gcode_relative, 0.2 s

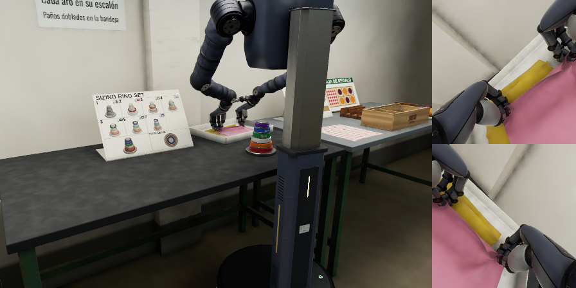R 654 -140 31, 0 0 -100, 87 49 0, 0, tips 14 36 125, 22 50 126, 3 51 126, -13 47 122, -28 49 109. L 588 30 31, 0 1 -100, -97 -23 0, 0, tips 17 -44 123, 22 -57 126, 4 -53 125, -13 -48 122, -28 -50 109. Base. Camera -1029 719 453, 89 -37 -28, -38 -92 1

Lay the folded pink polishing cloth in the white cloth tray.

T1 G91 G1 X1.7 Y-0.2 Z-1.4 A0.0 B0.0 C0.0 S0.0
T2 G91 G1 X1.5 Y0.4 Z-1.9
